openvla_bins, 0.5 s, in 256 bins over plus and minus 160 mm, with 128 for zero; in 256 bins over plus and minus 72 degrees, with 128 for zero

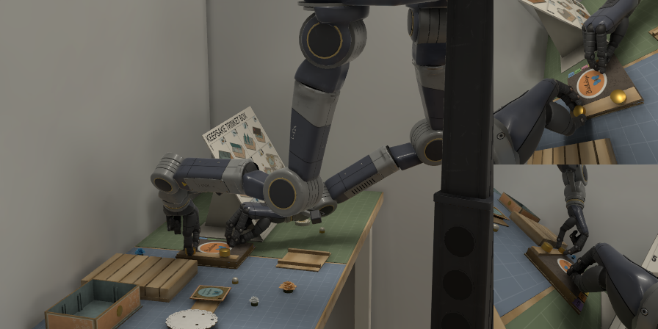R -29 186 1962, -62 79 2, -75 -58 -33, 0, tips 15 49 121, 25 52 126, 7 54 126, -10 41 61, -22 40 56. L -132 192 1899, 2 97 24, -9 24 -97, 15, tips 19 -32 123, 25 -63 125, 5 -61 124, -10 -42 56, -22 -42 51. Base. Camera 678, -2 -97 -24

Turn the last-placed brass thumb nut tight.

128 128 128 128 128 128 0 128 128 128 128 128 128 128 128 128 128 128 128 128 128 128 129 127 128 128 115 125 9 132 149 137 131 115 133 128 119 132 128 128 128 128 128 127 128 128 128
